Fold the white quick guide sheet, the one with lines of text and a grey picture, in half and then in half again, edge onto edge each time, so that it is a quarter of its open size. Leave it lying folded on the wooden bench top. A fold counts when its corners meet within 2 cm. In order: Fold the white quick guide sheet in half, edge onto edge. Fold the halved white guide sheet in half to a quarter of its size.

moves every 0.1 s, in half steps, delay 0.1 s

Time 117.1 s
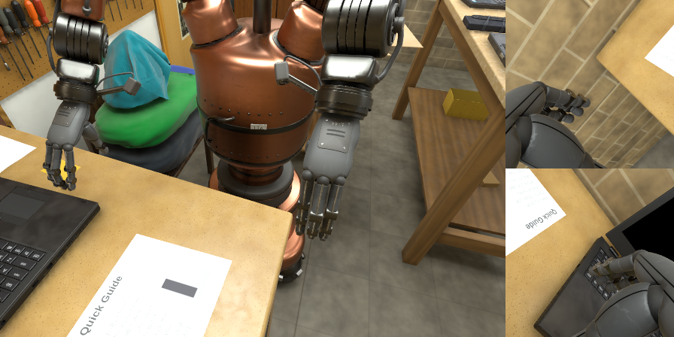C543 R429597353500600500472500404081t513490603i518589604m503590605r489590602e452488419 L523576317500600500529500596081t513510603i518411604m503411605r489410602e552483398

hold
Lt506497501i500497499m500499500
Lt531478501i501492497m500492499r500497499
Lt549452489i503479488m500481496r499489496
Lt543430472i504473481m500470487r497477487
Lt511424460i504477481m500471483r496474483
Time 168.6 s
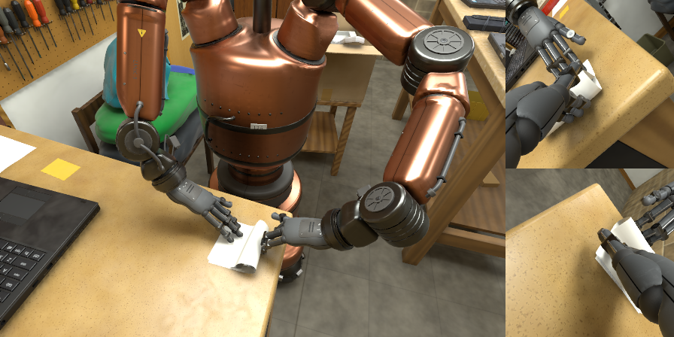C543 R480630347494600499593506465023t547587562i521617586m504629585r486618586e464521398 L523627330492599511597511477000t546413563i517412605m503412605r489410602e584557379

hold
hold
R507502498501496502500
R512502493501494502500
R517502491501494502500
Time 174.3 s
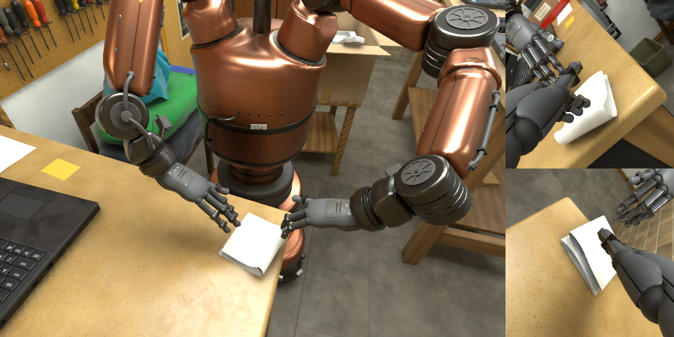C543 R478615343494600502593507465023t547587562i521616586m504629585r485618586e466513401 L531615331492599511597511477000t546413563i518412604m503410605r489410602e591549382

R487482515500502500500 L514510490
R478466531500504500500 L524520482
R475466540500506500500 L520532483
R478474545500506500500 L509538486
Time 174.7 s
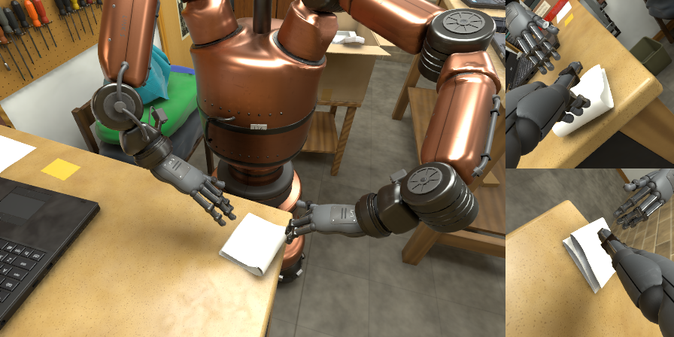C543 R474610347494600502593507463023t547587562i521616586m504629585r485618586e464506404 L535618328492599511597511477000t546413563i518412604m503410605r489410602e589553381

R478478545500506500500 L496536493
R478478545500506500500 L487528500
R477480547500508500500 L479516508
R478482550502508501500 L472504510
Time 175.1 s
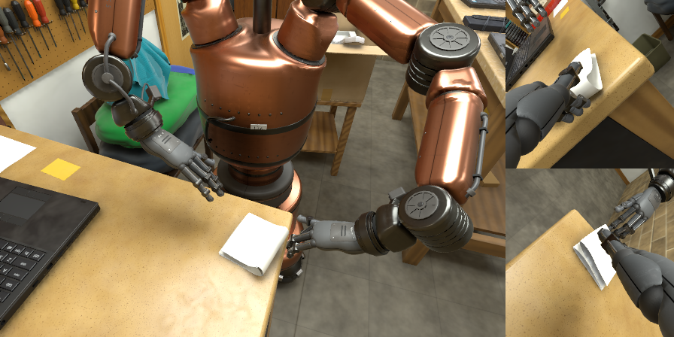C543 R469605357494600502591507459023t547587562i521616586m504629585r485618586e460497410 L533625327492599511597511477000t546413563i518412604m503410605r489410602e586557380

R478484552502506501500 L465500510
R477484554501506498500 L464500510
R470482570500510500500 L468500509
R465482587500512500500 L474498509
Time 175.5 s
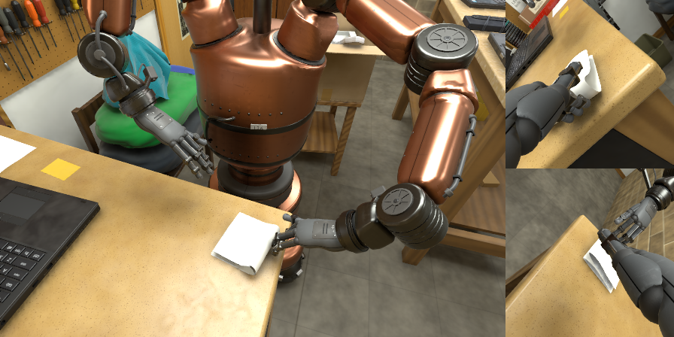C543 R464602369494600503588507454023t547587562i521616586m504629585r485618586e454488418 L526626329492599511597510476000t546413563i518412604m503410605r489410602e584556379

R465484587500512500500 L486498506
R468490578502510501500
R478494558502506501500
R486496538500504500500
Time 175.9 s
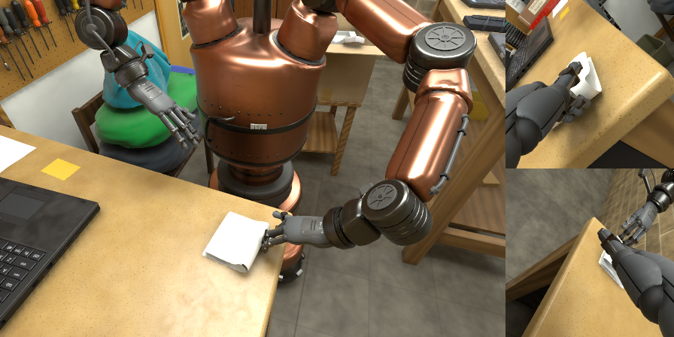C543 R457599387494600504584507446023t547587562i521616586m504629585r485618586e447481428 L523625330492599511597510477000t546413563i518412604m503410605r489410602e584556379

R492498519
hold
hold
hold
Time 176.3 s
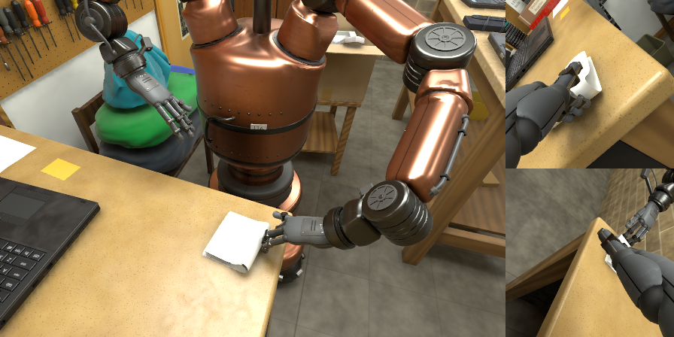C543 R456598390494600503584507445023t547587562i521616586m504629585r485618586e445481429 L523625330492599511597510477000t546413563i518412604m503410605r489410602e584556379

L513492498
L529480494500498500500
R500500500500502500500 L547458498500494500500
L558440503500492500500e548466521
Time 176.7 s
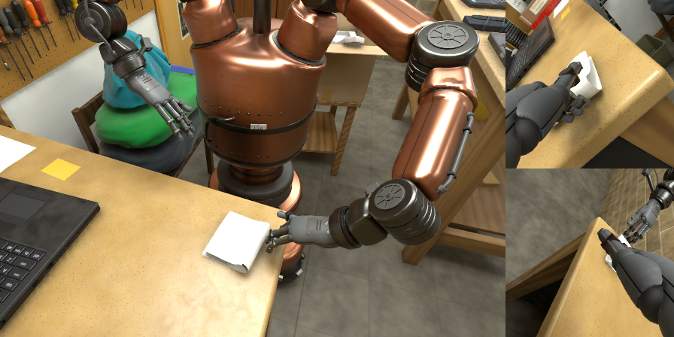C543 R456598390494600503583507445023t547587562i521616586m504629585r485618586e445481429 L528622329492599511597510478000t546413563i518412604m503410605r489410602e588553380

L554442508500492500500e549468525
L544456514500492500500
L538464514500492500500
L541462517500494500500
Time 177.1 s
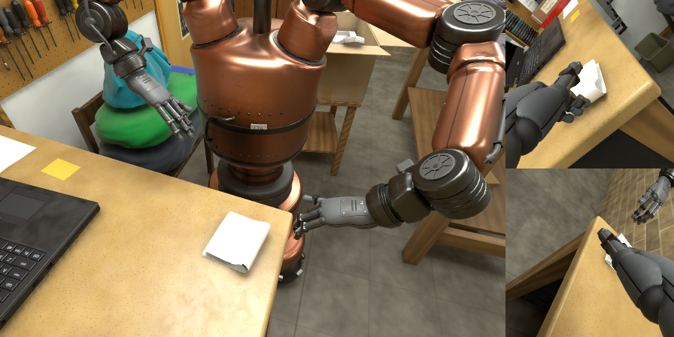C543 R456598390494600504583507445023t547587562i521616586m504629585r485618586e445481429 L539611331491599510598510484000t546413563i518412604m503410605r489410602e598546386

L554456527500492500500
L566452537500488500500
L558460535502490501500
L542476526502494501500
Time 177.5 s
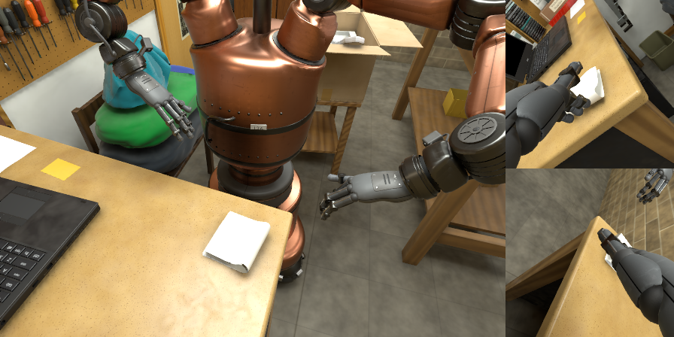C543 R456598390494600504583507445023t547587562i521616586m504629585r485618586e445481429 L551602337490599509599510491000t546413563i518412604m503410605r489410602e608537396

R500500500 L521490513
hold
hold
hold
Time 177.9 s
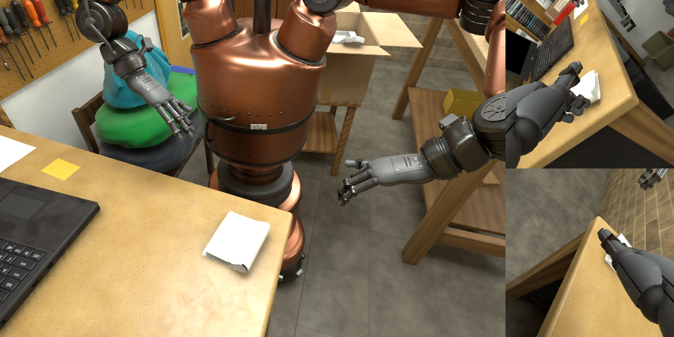C543 R456598390494600504583507445023t547587562i521616586m504629585r485618586e445481429 L555600339490599510599511493000t546413563i518412604m503410605r489410602e610536398

hold
hold
hold
hold
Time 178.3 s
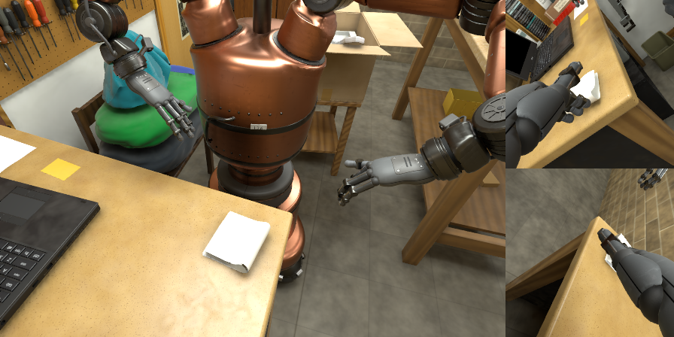C543 R456598390494600504583507445023t547587562i521616586m504629585r485618586e445481429 L555600339490599510599511493000t546413563i518412604m503410605r489410602e610536398

L499498502
hold
hold
hold
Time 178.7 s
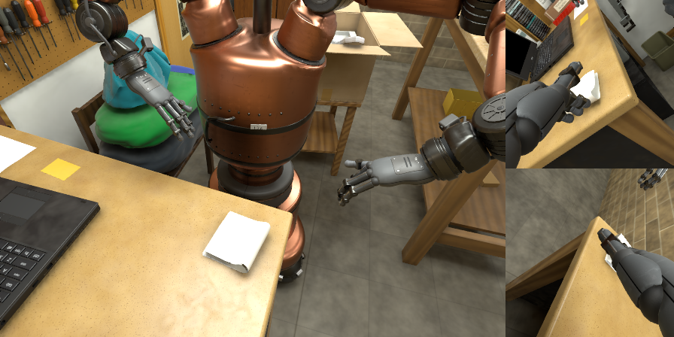C543 R456598390494600504583507445023t547587562i521616586m504629585r485618586e445481429 L555600339490599510599511493000t546413563i518412604m503410605r489410602e610536398

done
